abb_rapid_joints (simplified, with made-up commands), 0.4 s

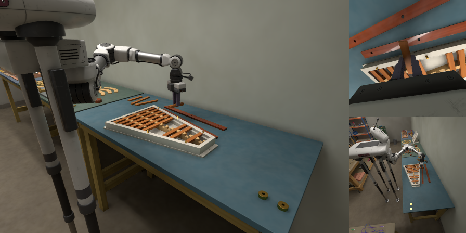R joints -48 106 93 108 77 82 -44, 717 -54 108, 1 0 -100, -26 -97 -1, 18. Torso joints 594. Base. Camera -69 -745 468, 69 61 -39, 67 -75 -1
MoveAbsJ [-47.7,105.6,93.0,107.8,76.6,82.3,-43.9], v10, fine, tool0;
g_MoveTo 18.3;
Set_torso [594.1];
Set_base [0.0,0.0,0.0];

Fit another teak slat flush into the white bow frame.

MoveAbsJ [-36.6,107.7,92.9,114.2,75.5,80.2,-67.2], v300, fine, tool0;
g_MoveTo 0.3;
Set_base [-0.1,-0.2,0.0];
